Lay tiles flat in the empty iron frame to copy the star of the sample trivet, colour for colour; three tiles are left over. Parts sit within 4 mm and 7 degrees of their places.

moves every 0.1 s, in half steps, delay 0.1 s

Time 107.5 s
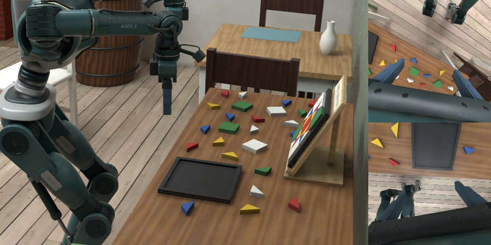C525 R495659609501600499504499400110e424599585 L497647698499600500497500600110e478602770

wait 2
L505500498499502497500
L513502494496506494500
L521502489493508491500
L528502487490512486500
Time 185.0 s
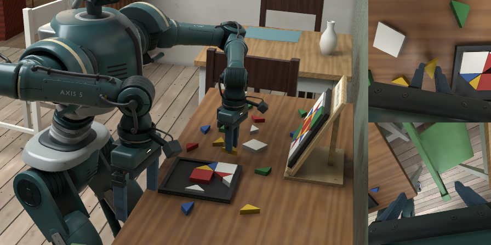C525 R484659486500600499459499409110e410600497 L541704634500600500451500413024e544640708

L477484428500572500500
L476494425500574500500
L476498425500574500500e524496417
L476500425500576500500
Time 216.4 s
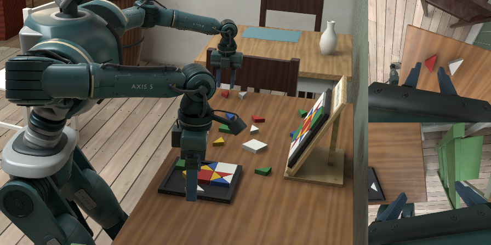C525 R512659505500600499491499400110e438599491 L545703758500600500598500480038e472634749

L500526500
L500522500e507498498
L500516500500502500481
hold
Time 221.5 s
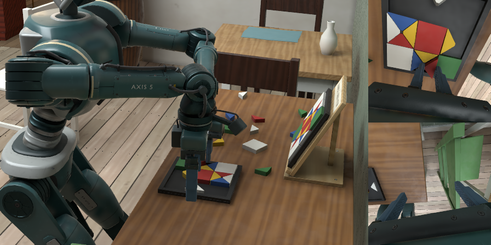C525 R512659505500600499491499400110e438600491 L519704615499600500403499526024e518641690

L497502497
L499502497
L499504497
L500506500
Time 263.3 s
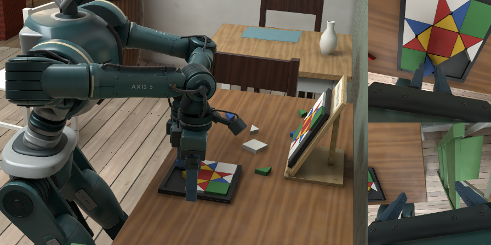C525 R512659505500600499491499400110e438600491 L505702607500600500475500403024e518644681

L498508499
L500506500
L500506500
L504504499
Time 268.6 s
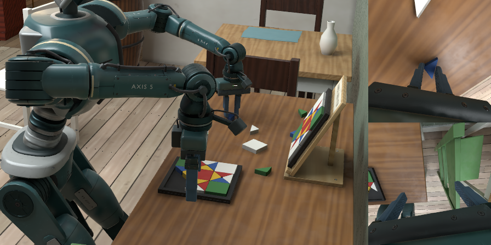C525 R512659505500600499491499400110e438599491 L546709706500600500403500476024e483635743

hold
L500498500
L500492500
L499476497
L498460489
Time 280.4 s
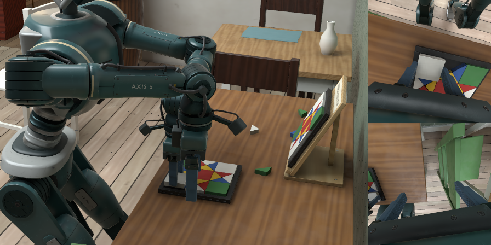C525 R512659505500600499491499400110e438600491 L501705590499600501525499597054e518639662

L500510500
L500510500
L500508500
hold
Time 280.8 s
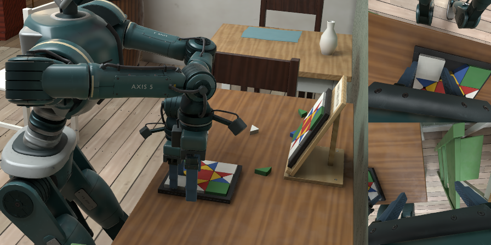C525 R512659505500600499491499400110e438600491 L502707590499600501525499597054e517640662

hold
L500502500500500500510
L500502500500500500507
hold
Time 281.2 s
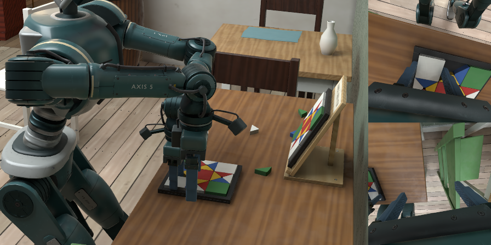C525 R512659505500600499491499400110e438600491 L502707590499600501525499597060e517641662

hold
L500492500
L499474502498500499500
L503462520499490497500
L507462556499472497500
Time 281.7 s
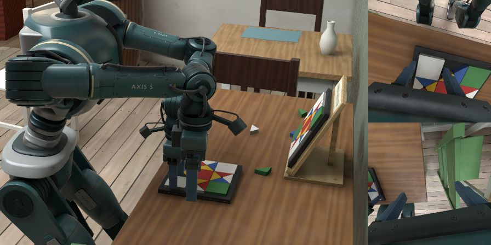C525 R512659505500600499491499400110e438600491 L501705590499600500525500597061e518640663

L510470589500456500500
L514484609499446502500
L515496618499440502485
L514500620500440500500
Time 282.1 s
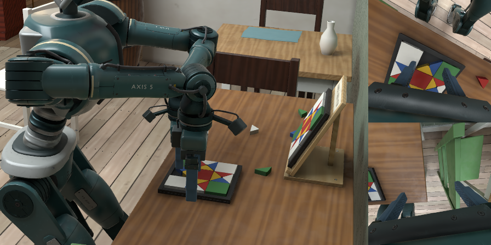C525 R512659505500600499491499400110e438600491 L504699607500600499496501600061e520636680

L514500620502440501500
L513502622502440501500
L513506617501442503500
L513510607499446502500
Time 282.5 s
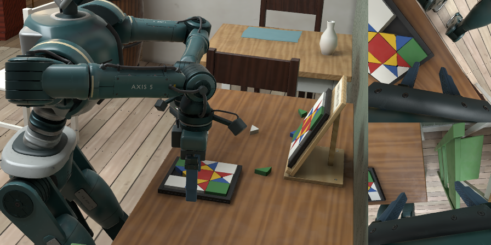C525 R512659505500600499491499400110e438600491 L507699632501600499453501588046e514636707

L512516585500458500500
L507524551502474501500
L503522522502488501500
L502512507
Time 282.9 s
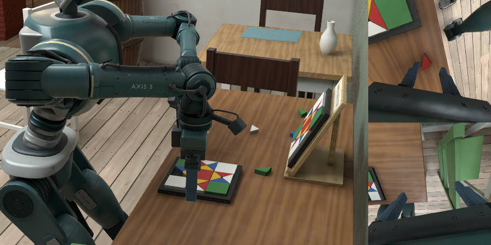C525 R512659506501600499491499400110e438600491 L509702650500600499428501569046e503637725

hold
L500500500
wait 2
L504506495500500500492
L507512492
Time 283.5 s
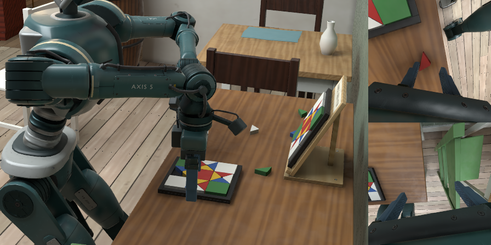C525 R512659505500600499491499400110e438600491 L509704651500600500427500568046e503637725

L509520493
L507522492501500498500
L504520495
L501514498500502500481
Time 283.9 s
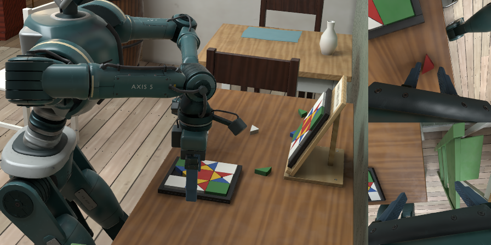C525 R512659505500600499491499400110e438600491 L511707649500600500427500568038e504639723

hold
L500502500500500500500
hold
hold
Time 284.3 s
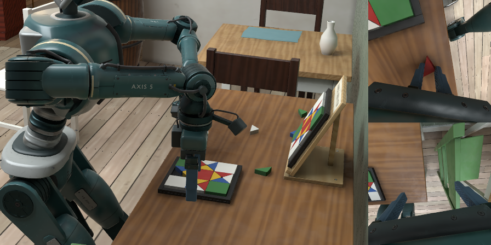C525 R512659505500600499491499400110e438600491 L511709649500600500427500569024e504640723

L500498500
L500492500
L500476500
L499464491500506500500
L496458458500526500500e529478461
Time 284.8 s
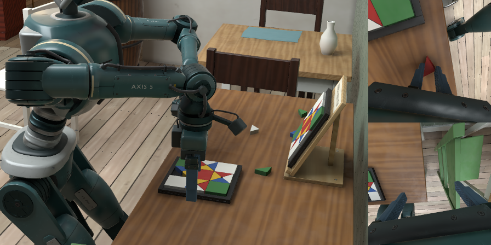C525 R512659505500600499491499400110e438600491 L511707649500600500427500569024e504639723

L490458422500546500500e549478424
L486472397502562501500
L485488384500572500500
L484498379500576500500
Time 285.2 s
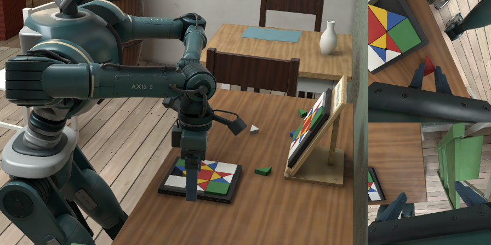C525 R512659505500600499491499400110e438599491 L509699635500600500451500587024e513635709

L484500379500574500500
L484504386500568500500
L485506399498562499500
L491514431498544499500
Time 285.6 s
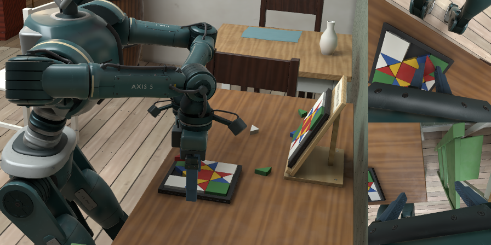C525 R512659505500600499491499400110e438599491 L506699610500600501503499600024e519636683

L497518463498524499500
L499512485
hold
L500500500500500500500
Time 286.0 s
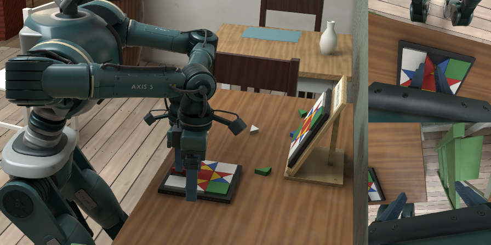C525 R512659505500600499491499400110e438600491 L504702599500600500525500597024e519637672

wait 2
L499502502
L496504505
L493506508
L496506505
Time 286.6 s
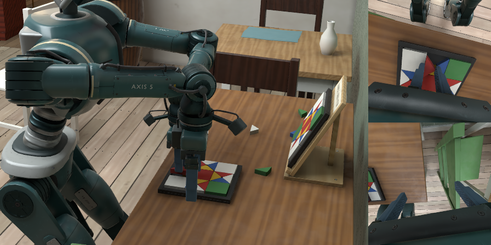C525 R512659505500600499491499400110e438600491 L504702600500600500525500597024e519637673

L499506502
L500506500
L500506500
L501506498
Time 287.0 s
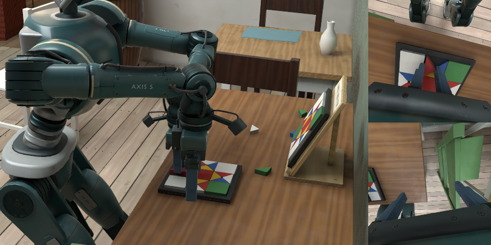C525 R512659505500600499491499400110e438600491 L503703600500600500525500597024e519638673

L504504495
L504504495
L503502497
L503504499
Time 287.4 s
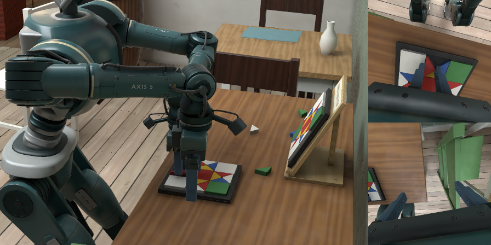C525 R512659505500600499491499400110e438600491 L504704600500600500525500597024e519639673

L500504500
L500506500
L500506500
hold
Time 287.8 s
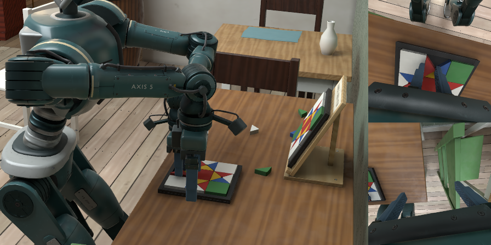C525 R512659505500600499491499400110e438600491 L504705599500600500525500597024e519639672

L500502500
hold
hold
L500500500500498500510
L500500500500498500507
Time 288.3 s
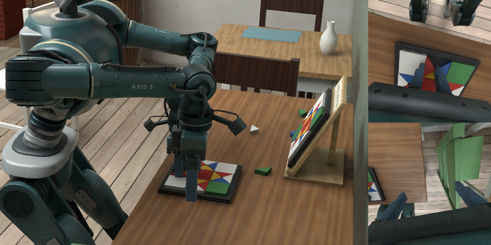C525 R512659505500600499491499400110e438600491 L504706599500600500525500597024e519640672

L500500500500500500500
hold
hold
L501486503
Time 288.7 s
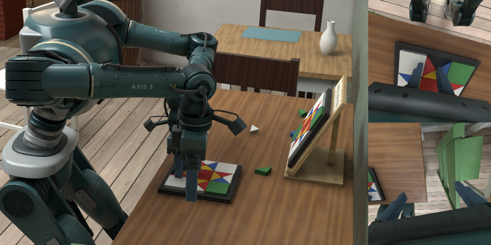C525 R512659505500600499491499400110e438600491 L504706599500600500525500597031e519640672

L504470506499496502500
L521464529499482502500
L543470558500466500500
L559482583500454500500
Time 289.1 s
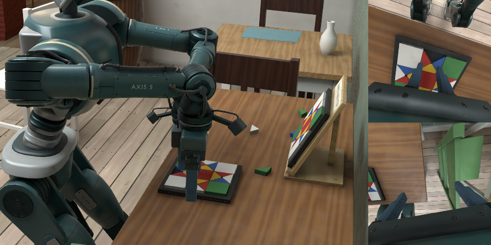C525 R512659505500600499491499400110e438600491 L507700604500600500516500599031e520637676

L568492595500448500516
L571498598500446500500
L569500597500446500500
L569500597502446501500
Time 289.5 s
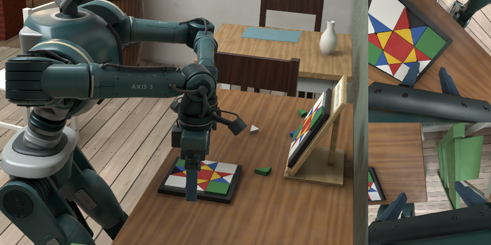C525 R512659505500600499491499400110e438600491 L522698624500600500478500598047e517635696

L570500595502446501500
L572500596500446500500
L571500598500446500500
L569500597500446500500
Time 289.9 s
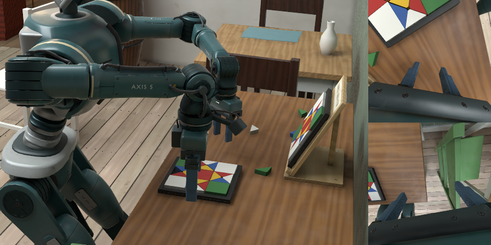C525 R512659505501600499491499400110e438600491 L537699644499600500441500581047e511634713

L569500597501446498500e474490544
L569500597503446499500
L569500597502446501500
L565506590500450500500
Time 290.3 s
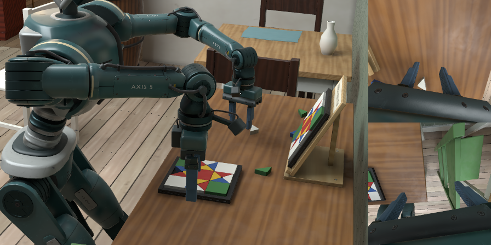C525 R512659505500600499491499400110e438600491 L550698662500600500417500555047e506633722

L557514582500454500500
L541520557501468498500
L523524532501482498500
L509518512
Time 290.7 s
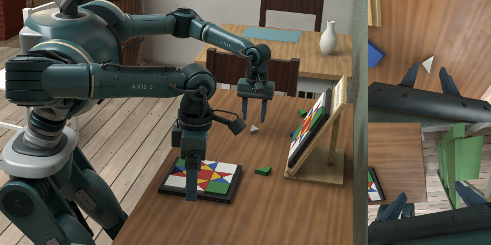C525 R512659505500600499491499400110e438600491 L562701679499600500403499525047e504634725

hold
L501502498
hold
hold
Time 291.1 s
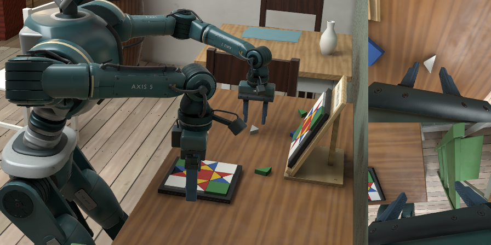C525 R512659505500600499491499400110e438600491 L563704681500600500403500523047e504635725

hold
L503506499500500500492
L503514499
L503522499
L503524499
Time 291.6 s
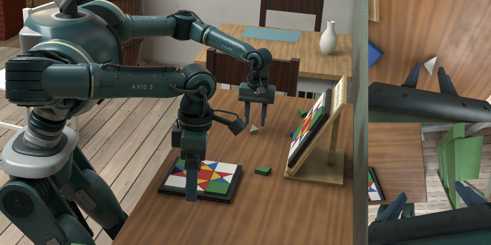C525 R512659505500600499491499400110e438600491 L563706680500600500403500523039e504636724

L503520499
L501514498501500498480
L500506500
hold
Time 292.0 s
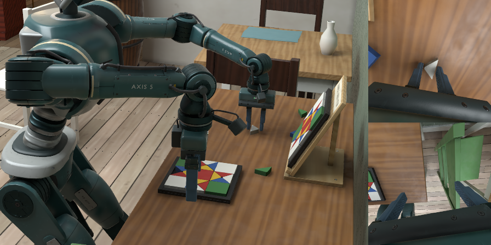C525 R512659505500600499491499400110e438600491 L564709680500600500403500523025e504638723

hold
hold
L500496500
L500492500
L499478497
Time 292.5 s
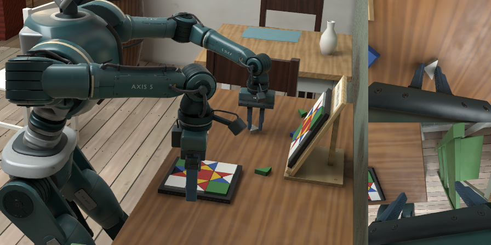C525 R512659505500600499491499400110e438600491 L564709680500600500403500523024e504638724

L496464492
L479456471
L456456446499502502500
L440470425
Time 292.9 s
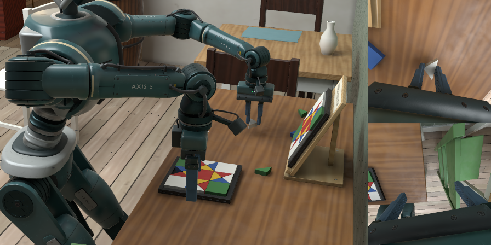C525 R512659505500600499491499400110e438600491 L560701676501600500403501523024e504635724

L429488413e508492490
L424498409e516494478
L425498407
L425500407
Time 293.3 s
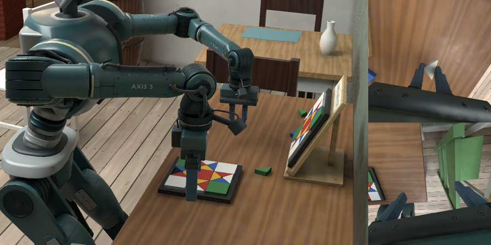C525 R512659505500600499491499400110e438599491 L545698658500600500403500523024e506633722

L425500407
L425502407498502499500
L425502407
L427500408499502502500
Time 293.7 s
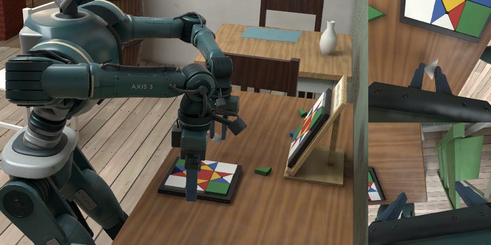C525 R512659505500600499491499400110e438600491 L529698638501600500403501524024e511635713

L427500408
L425500407
L424502409
L431504415
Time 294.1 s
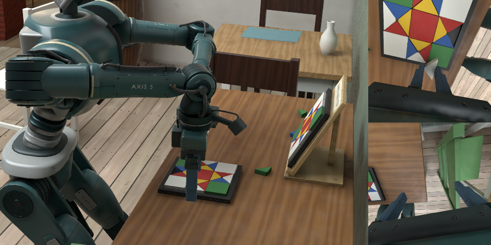C525 R512659505500600499491499400110e438600491 L515698621500600500403500525024e517637696

L440508425
L460512447
L477516470498502499500
L491512490
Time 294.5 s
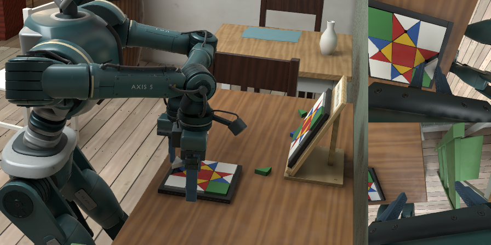C525 R512659505500600499491499400110e438600491 L502700605500600500403500525024e519640678

hold
hold
L500500500
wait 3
L500502500502500501500
L498506499
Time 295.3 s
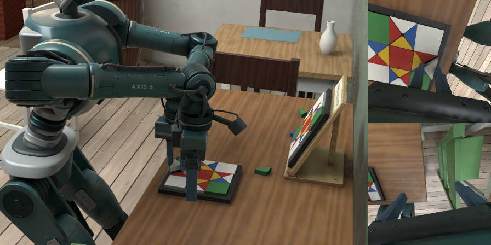C525 R512659505500600499491499400110e438600491 L501701604500600500403500526024e519641677

L498508499501500503500
L500508500
L500506500
L500506500
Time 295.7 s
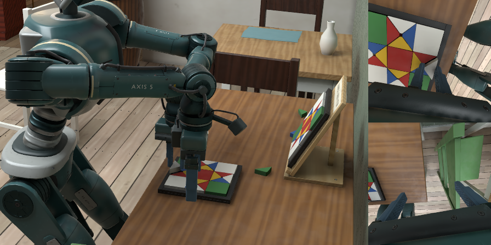C525 R512659505500600499491499400110e438600491 L501703604499600501403499526024e519642677

L500506500
L503506499
L503508499
L500510500
